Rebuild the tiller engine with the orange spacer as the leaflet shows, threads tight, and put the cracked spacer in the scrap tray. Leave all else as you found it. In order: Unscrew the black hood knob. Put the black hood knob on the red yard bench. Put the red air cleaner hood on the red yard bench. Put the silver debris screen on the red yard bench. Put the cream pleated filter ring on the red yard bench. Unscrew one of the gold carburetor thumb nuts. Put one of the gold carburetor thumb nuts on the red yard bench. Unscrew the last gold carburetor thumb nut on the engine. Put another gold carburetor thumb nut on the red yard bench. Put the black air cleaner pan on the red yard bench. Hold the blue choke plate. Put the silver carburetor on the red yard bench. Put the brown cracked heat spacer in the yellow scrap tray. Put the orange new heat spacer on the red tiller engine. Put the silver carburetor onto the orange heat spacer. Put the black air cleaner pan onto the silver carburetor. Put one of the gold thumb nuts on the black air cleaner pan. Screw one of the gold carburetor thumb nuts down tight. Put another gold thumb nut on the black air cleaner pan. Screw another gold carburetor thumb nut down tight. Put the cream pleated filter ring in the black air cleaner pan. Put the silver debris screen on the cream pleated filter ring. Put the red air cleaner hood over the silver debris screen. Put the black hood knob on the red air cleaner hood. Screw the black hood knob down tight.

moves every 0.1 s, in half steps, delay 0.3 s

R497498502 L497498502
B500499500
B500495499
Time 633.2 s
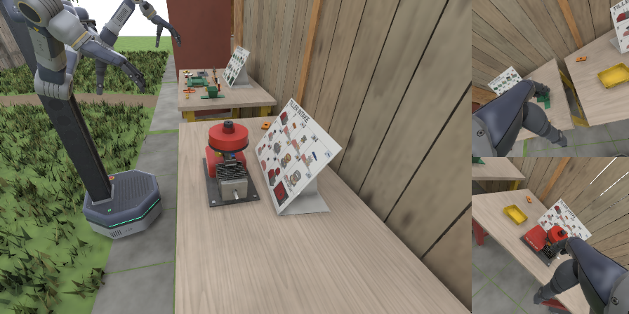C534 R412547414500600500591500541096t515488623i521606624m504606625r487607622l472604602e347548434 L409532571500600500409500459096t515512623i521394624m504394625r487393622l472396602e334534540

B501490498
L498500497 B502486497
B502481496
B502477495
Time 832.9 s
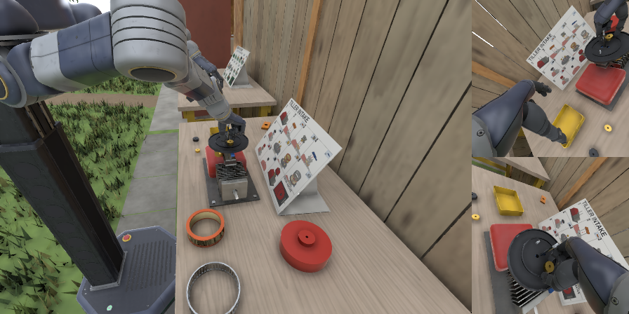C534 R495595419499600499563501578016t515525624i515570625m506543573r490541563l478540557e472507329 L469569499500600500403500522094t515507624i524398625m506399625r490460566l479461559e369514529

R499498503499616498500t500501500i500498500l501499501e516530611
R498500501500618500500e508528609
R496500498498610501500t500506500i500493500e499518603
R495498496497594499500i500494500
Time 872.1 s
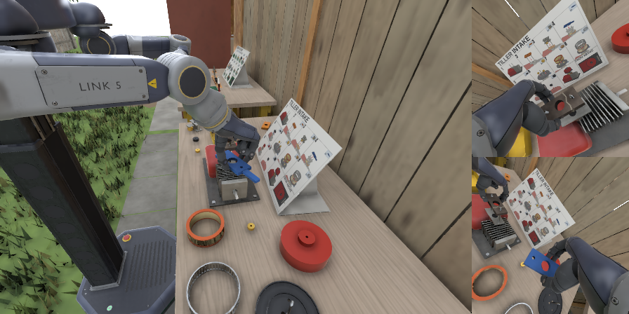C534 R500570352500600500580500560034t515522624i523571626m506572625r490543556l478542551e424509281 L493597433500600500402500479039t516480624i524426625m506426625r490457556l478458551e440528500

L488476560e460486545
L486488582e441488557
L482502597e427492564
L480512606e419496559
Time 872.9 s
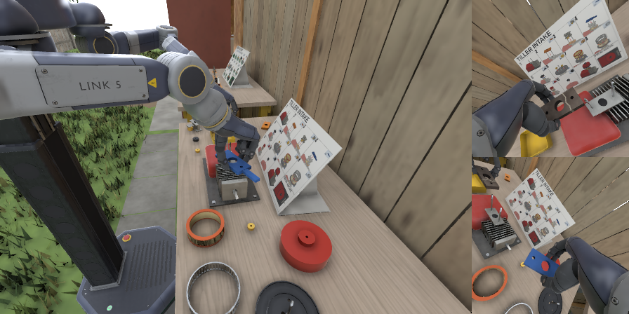C534 R500569352500600500580500560034t515522624i523571626m506572625r490543556l478542551e424509281 L489587457500600500402500479039t515480624i524426625m506426625r490457556l478458551e421520517

L483558592e441520519
L483560592
L483558592
L483560592e459514507
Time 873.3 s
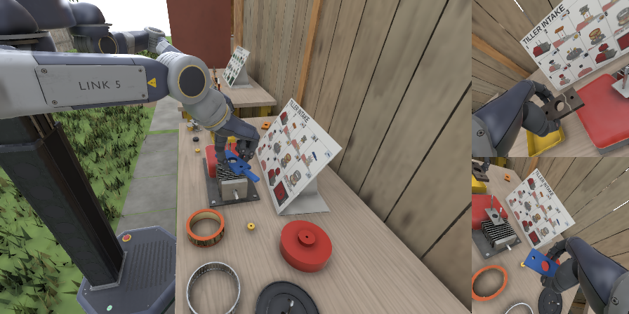C534 R500569352500600500580500560034t515522624i523571626m506572625r490543556l478542551e424509281 L486598479500600500402500478039t515480624i524426625m506426625r490457556l478458551e404524526

L483558592
L482556587
L485552576500498500500
L488542567
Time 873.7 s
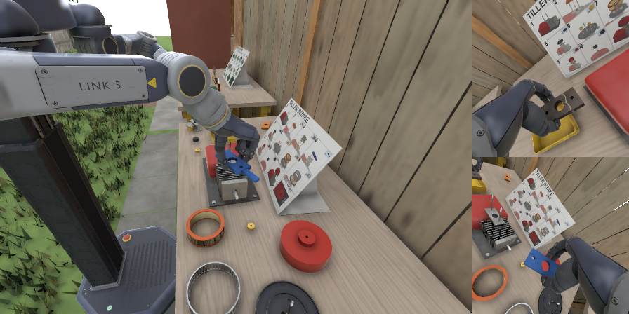C534 R500569352500600500580500560034t515522624i523571626m506572625r490543556l478542551e424509281 L482612499500600500402500478039t515480624i524426625m506426625r490457556l478458551e393528528

L490534554e509498499
L491528541e513498499
L494520528e513498499
L495514515
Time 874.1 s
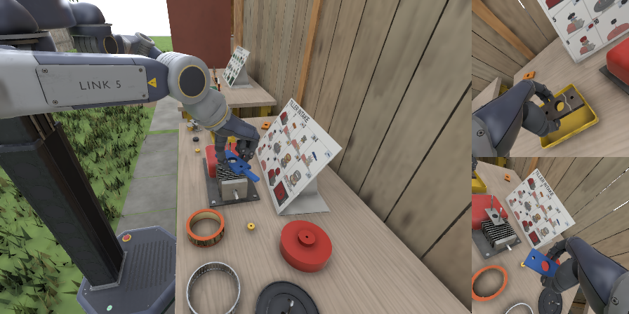C534 R500569352500600500580500560034t515522624i523571626m506572625r490543556l478542551e424509281 L480623517500600500403500478039t515480624i524426625m506426625r490457556l478458551e390530529

L497508507
R497498499 L498504501
hold
hold
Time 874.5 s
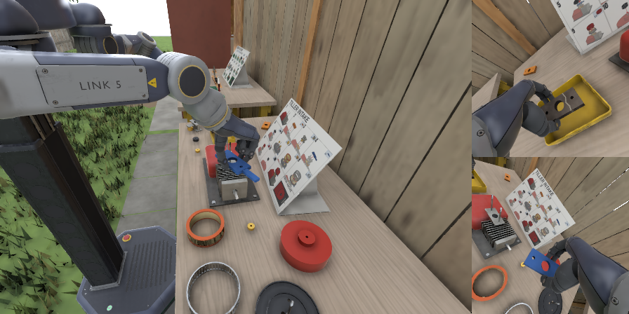C534 R500569352500600500580500560034t515522624i523571626m506572625r490543556l478542551e424509281 L479629524500600500403500478039t515480624i524426625m506426625r490457556l478458551e392529528

hold
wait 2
L498498497
hold
hold
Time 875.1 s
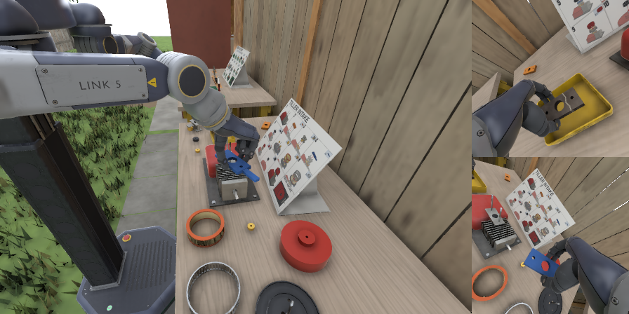C534 R500569352500600500580500560034t515522624i523571626m506572625r490543556l478542551e424509281 L479629524500600500403500477039t515480624i524426625m506426625r490457556l478458551e392530528

hold
L501508497500498500500
L503518498500496500500
L503524498
L499526498
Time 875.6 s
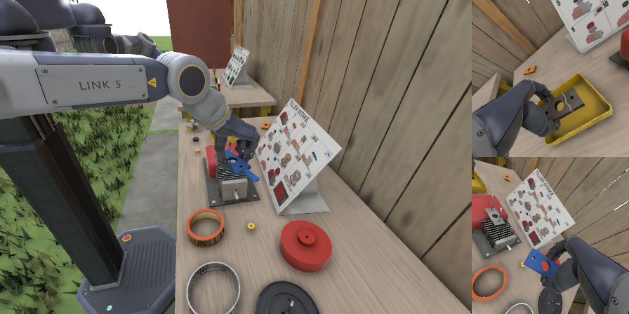C534 R500569352500600500580500560034t515522624i523571626m506572625r490543556l478542551e424509281 L479629524500600500403500477039t515480624i524426625m506426625r490457556l478458551e392530528

L497526499
L499528498
L499528498
L499528498
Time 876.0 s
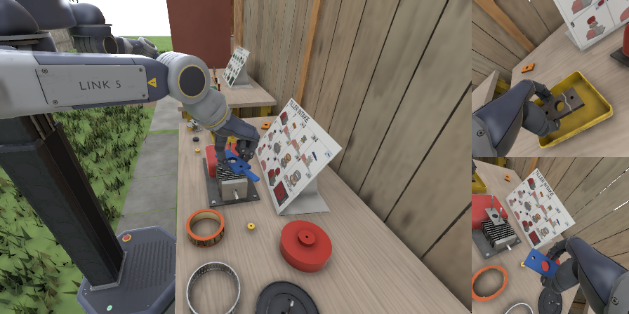C534 R500569352500600500580500560034t515522624i523571626m506572625r490543556l478542551e424509281 L479635524500600500403500476039t515480624i524426625m506426625r490457556l478458551e392536527

L499526498
L497522499t500485497i499509498m500508498
L497512499t500495499i500503499m500503499
Ri500488497m499491498 L498504501t500501500i500499500m500499500
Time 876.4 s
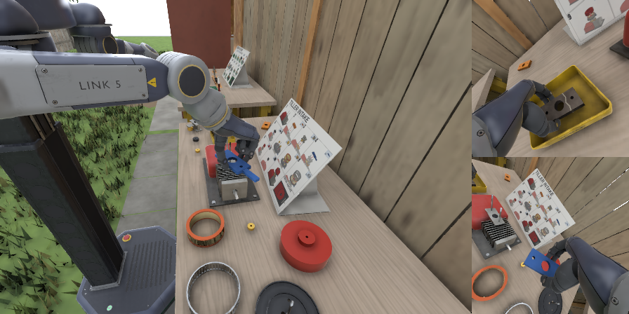C534 R500569352500600500580500560034t515522624i523571626m506572625r490543556l478542551e424509281 L479641523500600500403500476039t515480624i524426625m506426625r490457556l478458551e393541526

Lt500502500i500497500m500498500
Lt500502500i500496500m500497500
Lt500503500i500496500m500496500
Lt501504500i500496500m500496500r500502503l501502503
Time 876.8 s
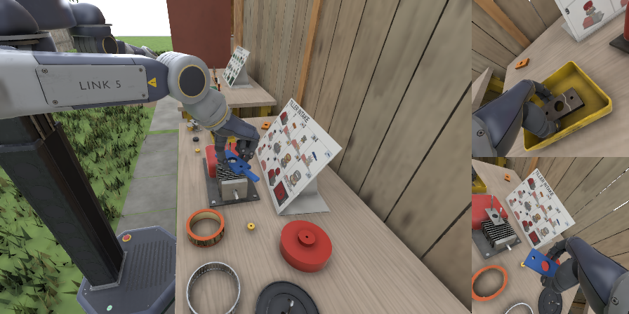C534 R500569352500600500580500560034t515522624i524571626m506572625r490543556l478542551e424509281 L479645524500600500403500476041t514482624i524426625m506426625r490457556l478458551e393544525

Lr500501503l500501503
R497496499 L497496499r500502506l501502505
R497488499 L497486499r500501503l500501503
R497480499 L497470499
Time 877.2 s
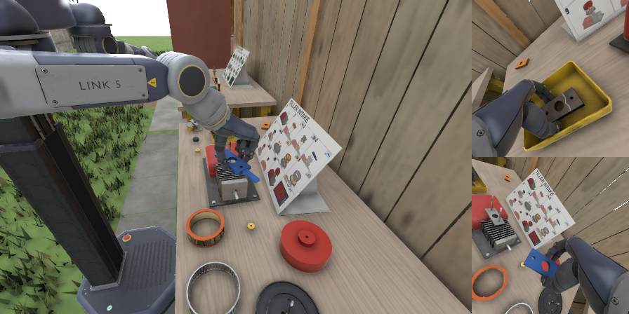C534 R500569352500600500580500560034t514522624i525571625m506572625r490543556l478542551e424509281 L479645524500600500403500476049t515485624i524421625m506421625r490457557l478459552e394544525

R497484499 L497452499r500500502l500500502
L499442498t500504500i500496500m500496500r500500503e500450512
L505444492500502500500r500500502
L512454485500506500500r500500502l501500502
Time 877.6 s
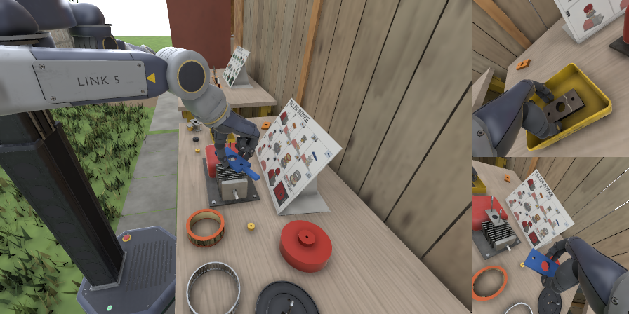C534 R500567352500600500580500560034t514522624i525571625m506572625r490543556l478542551e424508281 L479642524500600500403500476052t515487624i524420625m506420625r490459562l478461556e393542526

Rt503521495i498488497 L525468472498520501500e539458498
L537478462498532501500m500499500e557458492
L540484462500536500500r500501501e550476489
L533490467502534499500e522516493
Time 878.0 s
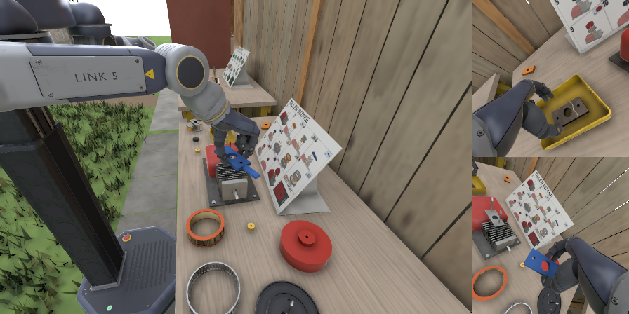C534 R500567352500600500580500560034t514522624i525571625m506572625r490543556l478542551e424508281 L481630522500600500403500478059t515490624i524416625m506417625r490459564l478461558e393532528

L529494467502534499500e497554495
L529494467499534498500
L533494467499534498500
L532496465500530500500
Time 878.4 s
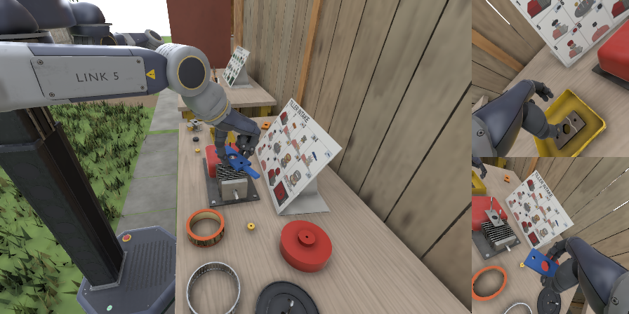C534 R500567352500600500580500560034t515522624i524571625m506571625r490543556l478542551e424508281 L489627514500600501400500503060t515490624i524416625m506416625r490460566l479461560e402528526

L525496472500522500500
L514496481500512500500
L503498491
hold
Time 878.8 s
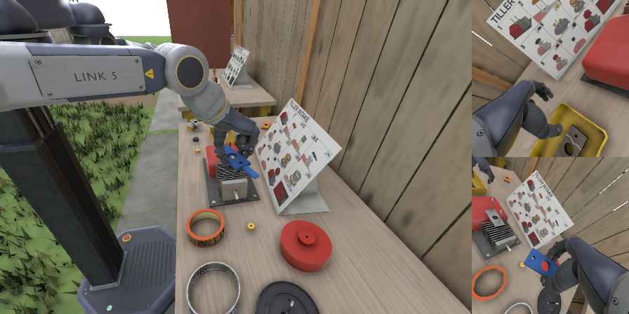C534 R500566352500600500580500560034t515522624i524571625m506571625r490543556l478542551e424508281 L496626507500600500404500527060t515490624i524416625m506416625r490460566l479461560e403540524

hold
hold
hold
hold
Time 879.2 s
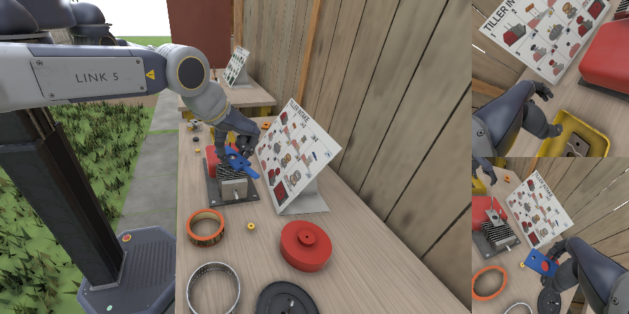C534 R500567352500600500580500560034t515522624i524571625m506571625r490543556l478542551e424508281 L498626504499600500405500532060t515490624i524416625m506416625r490460566l479461560e404542523

R499498498 L501498502
R498498497
hold
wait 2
R500500500 B502501500
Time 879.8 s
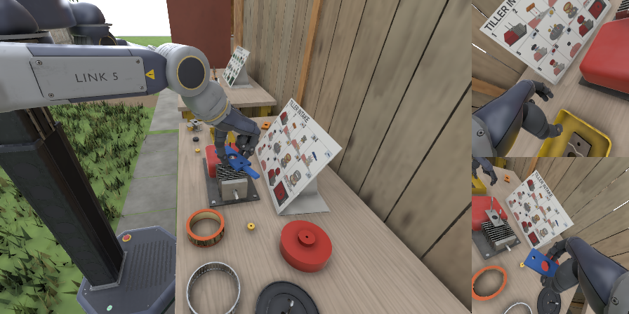C534 R500567352500600500580500560034t515522624i524571625m506571625r490543556l478542551e423508281 L499626505500600500405500532060t515490624i524416625m506416625r490460566l479461560e405542523

B507505500
B515512500
B524519500
B532525500
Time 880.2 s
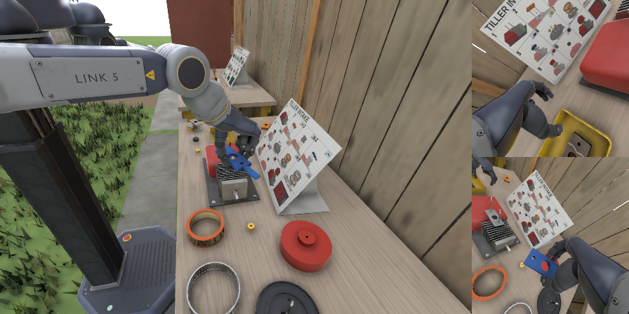C534 R500567352500600500580500560034t515522624i524571625m506571625r490543556l478542551e424508281 L499625505500600500405500532060t515490624i524416625m506416625r490460566l479461560e405542523

B539530500
B544534500
B548537499
B550539499
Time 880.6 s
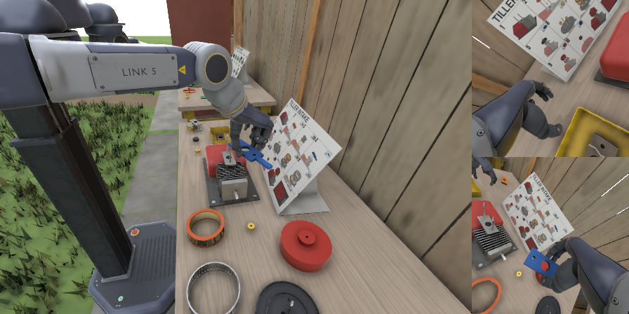C534 R510567363500600500580500560034t515522624i524571625m506571625r490543556l478542551e432508291 L508625516500600500405500532060t515490624i524416625m506416625r490460566l479461560e413542532

B551540500
B551539500
B550538500
B547536500
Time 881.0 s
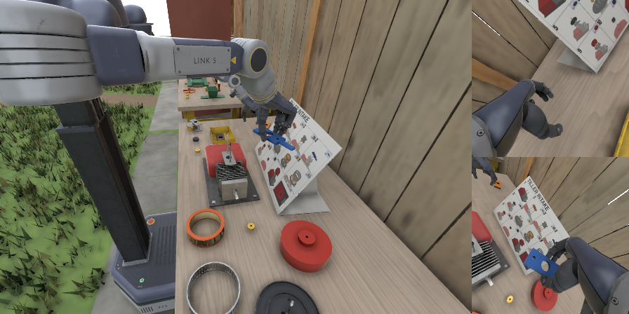C534 R528567384500600500580500560034t515522624i524571625m506571625r490543556l478542551e449508311 L526626537500600500405500532060t515490624i524416625m506416625r490460566l479461560e430542552

R496498498 B543533499
B537528499
B529523500
B522517500
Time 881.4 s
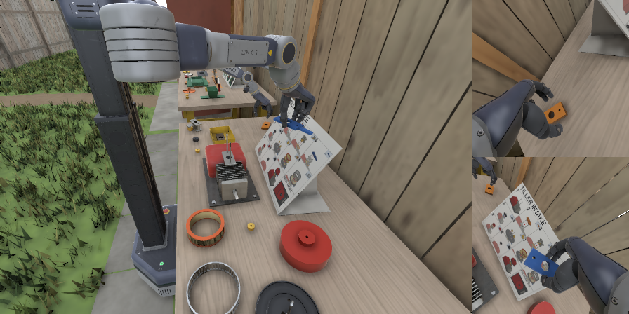C534 R546567405500600500580500560034t515522624i524571625m506571625r490543556l478542551e467508332 L544626558499600500405500532060t515490624i524416625m506416625r490460566l479461560e448542573

B514511500
hold
hold
hold
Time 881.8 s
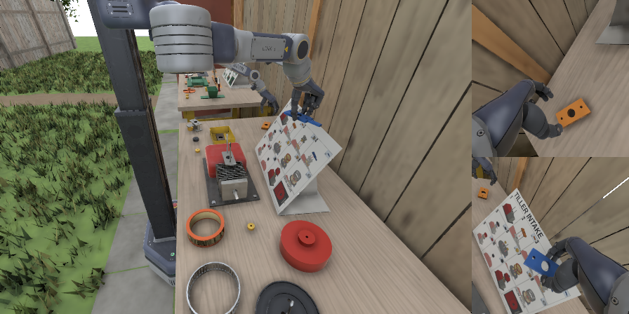C534 R555567416500600500580500560034t515522624i524571625m506571625r490543556l478542551e477508345 L554626569500600499405500532060t515490624i524416625m506416625r490460566l479461560e459542586

hold
hold
hold
hold
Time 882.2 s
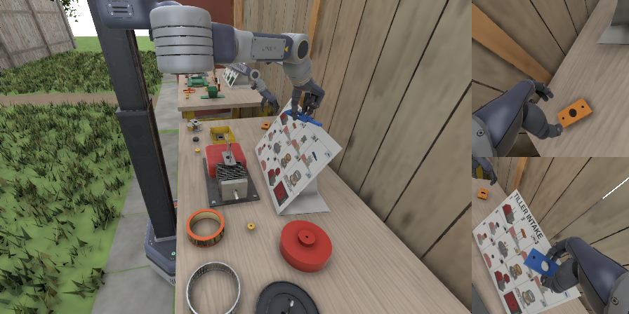C534 R555566416500600500580500560034t515522624i524571625m506571625r490543556l478542551e478508346 L554625569500600500405500532060t515490624i524416625m506416625r490460566l479461560e460542588

hold
hold
hold
L497514499
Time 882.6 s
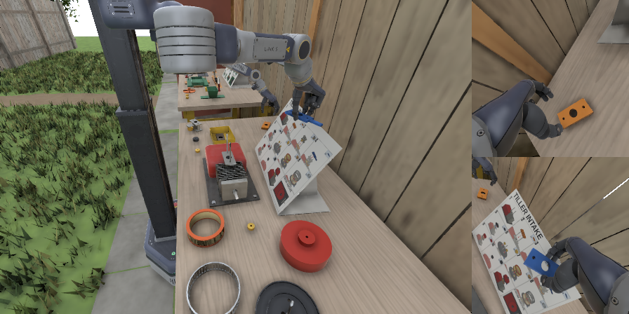C534 R556567417500600500580500560034t515522624i524571625m506571625r490543556l478542551e479508346 L555626570500600500405500532060t515490624i524416625m506416625r490460566l479461560e461542588

L497530499
L496542500
L494544502
L496536500
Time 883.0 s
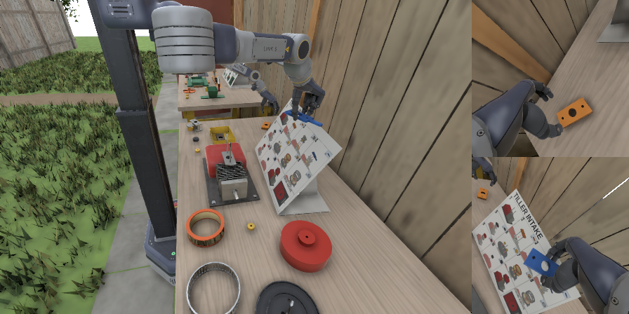C534 R555567416500600500580500560034t515522624i524571625m506571625r490543556l478542551e479508346 L554628569500600500405500532060t515490624i524416625m506416625r490460566l479461560e461543587

L497524499
L497512499
L498504501
hold
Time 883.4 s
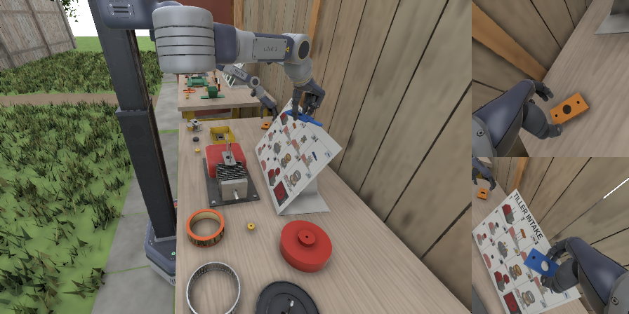C534 R556567416500600500580500560034t515522624i524571625m506571625r490543556l478542551e479508346 L554636570500600500405500532060t515490624i524416625m506416625r490460566l479461560e461550584

hold
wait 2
Rt501521495m501491497
L496498498
hold
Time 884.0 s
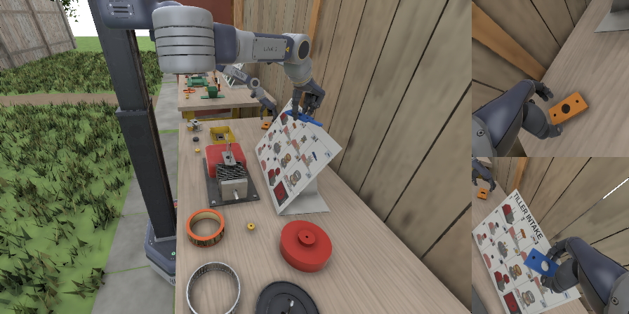C534 R556567416500600500580500560034t515522624i524571625m506571625r490543556l478542551e479508346 L554638570500600500405500532060t515490624i524416625m506416625r490460566l479461560e461551584

hold
hold
L497508502
L497520502e505510492
